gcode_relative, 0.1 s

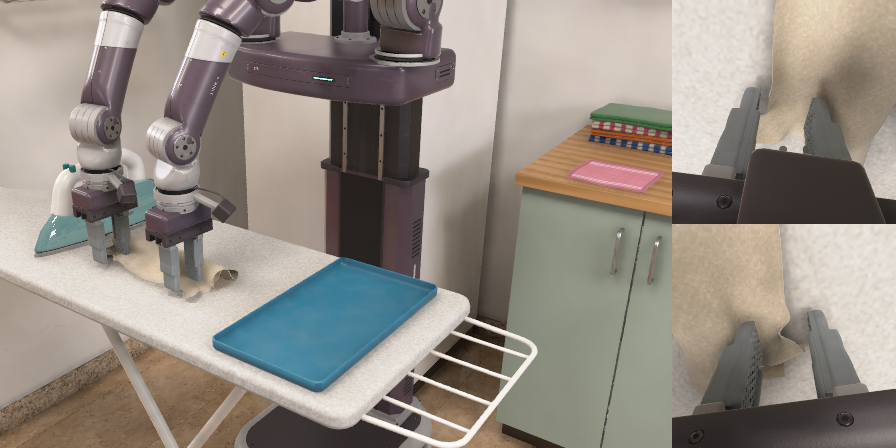R 526 -112 903, 0 0 -100, 100 -4 0, 36. L 526 65 905, 1 -1 -100, -100 4 -1, 36. Base. Camera 1226 852 1425, -76 -53 -38, -58 82 1

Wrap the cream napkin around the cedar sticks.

T1 G91 G1 X0.1 Y-0.7 Z1.0
T2 G91 G1 X0.2 Y-0.7 Z1.0
